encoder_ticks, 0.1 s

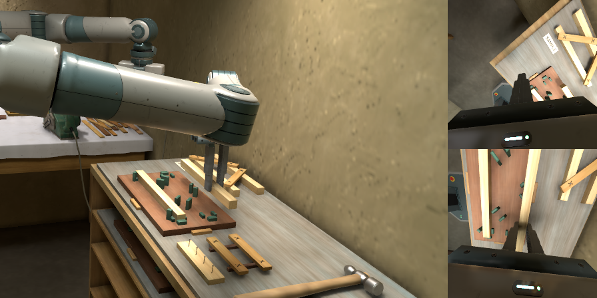R joints 79 13 -85 79 79 -90 -19, 659 -10 89, 0 -1 -100, 100 -9 0, 21. L joints 83 56 -80 101 87 -95 -79, 604 360 175, 0 0 -100, 83 -56 0, 0. Torso joints 800. Base. Camera -34 -1132 582, 51 81 -29, 85 -51 9
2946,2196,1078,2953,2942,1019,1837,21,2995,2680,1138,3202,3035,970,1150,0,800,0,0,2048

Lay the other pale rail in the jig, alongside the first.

2938,2153,1070,2973,2936,1020,1896,0,2995,2680,1138,3202,3034,970,1151,0,800,0,0,2048
